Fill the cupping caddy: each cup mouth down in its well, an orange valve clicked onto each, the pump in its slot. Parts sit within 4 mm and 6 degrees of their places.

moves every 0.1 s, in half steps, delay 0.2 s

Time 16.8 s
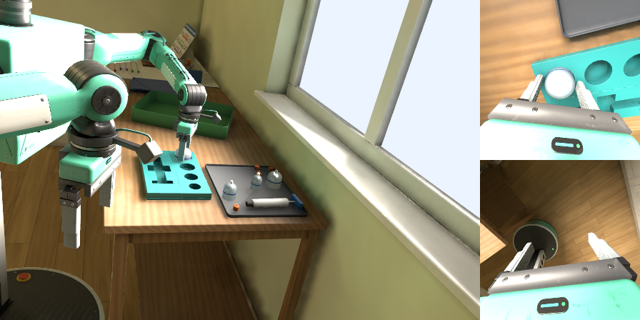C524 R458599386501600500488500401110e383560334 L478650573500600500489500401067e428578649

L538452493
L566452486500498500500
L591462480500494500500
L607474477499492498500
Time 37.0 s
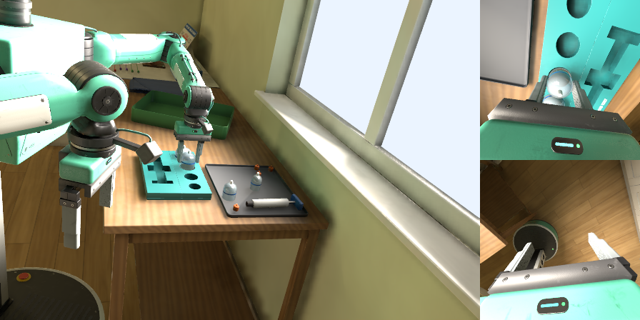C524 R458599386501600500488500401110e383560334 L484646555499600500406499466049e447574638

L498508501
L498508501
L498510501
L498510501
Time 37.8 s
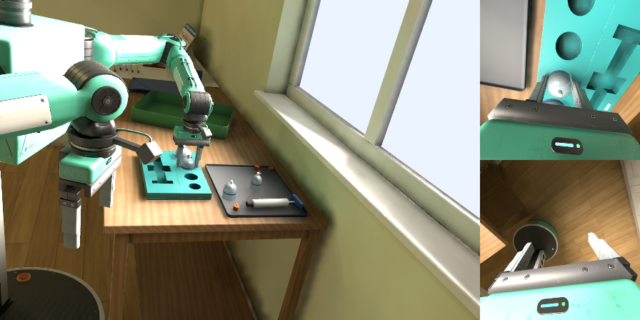C524 R458599386501600500488500401110e383560334 L484650555499600500406499466049e447576638

hold
hold
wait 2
L498498501500500500510
hold
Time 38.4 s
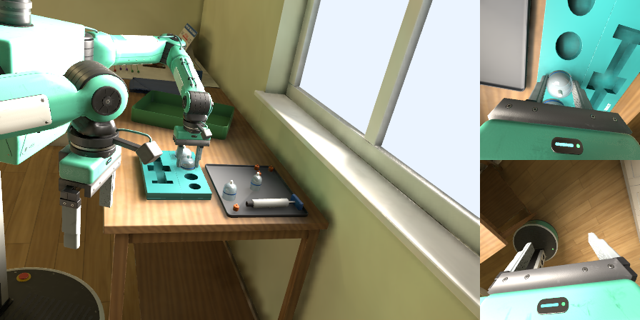C524 R458599386501600500488500401110e383560334 L484650555499600500406499466049e447576638

hold
hold
L502482499
L507464495
L519454483
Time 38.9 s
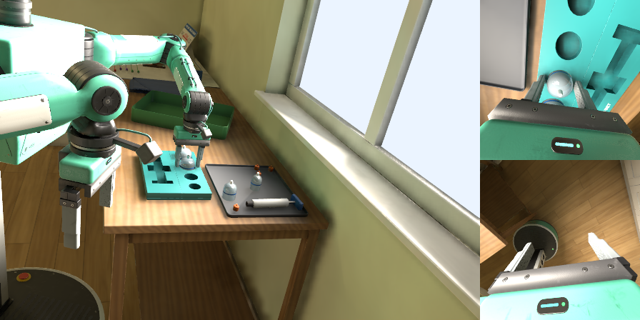C524 R458599386501600500488500401110e383560334 L484650555499600500406499466059e447576638

L533452471
L554460454
L572472438499500498500
L581486430e576490423
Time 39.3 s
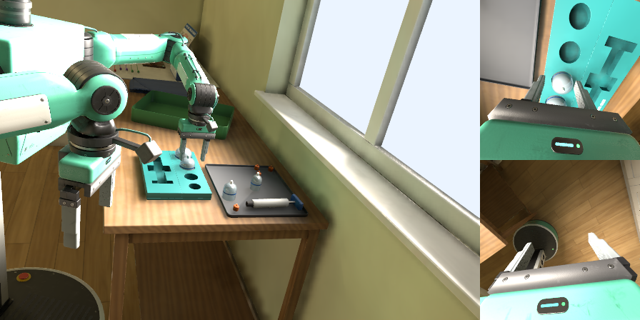C524 R458599386501600500488500401110e383560334 L487643552499600500406499466059e451573635

L583494429e573492420
L575498436e562500425
L564498445e549500434
L553500454501500497500
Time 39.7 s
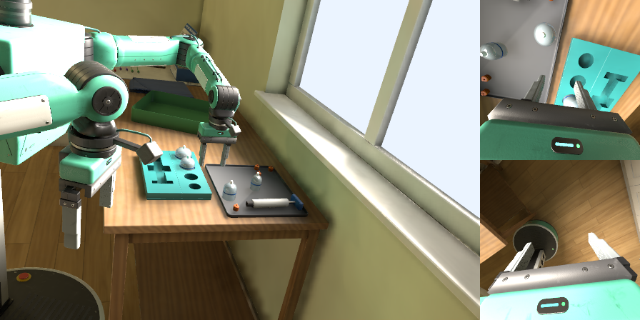C524 R458600386501600500488500401110e383560334 L506638536499600500406499466059e466571620

L542500465
L529498475
L516500487
hold
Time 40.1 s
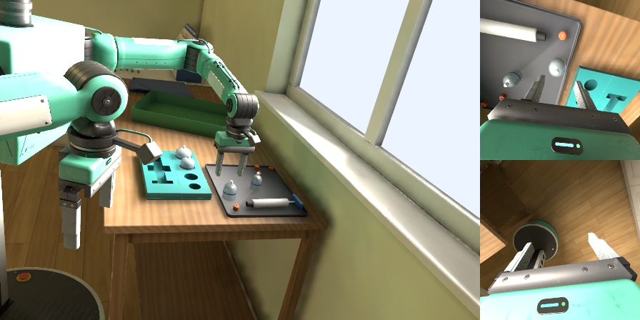C524 R458600386501600500488500401110e382560334 L518638526500600500406500466059e475571607

L500498500
hold
hold
hold
hold
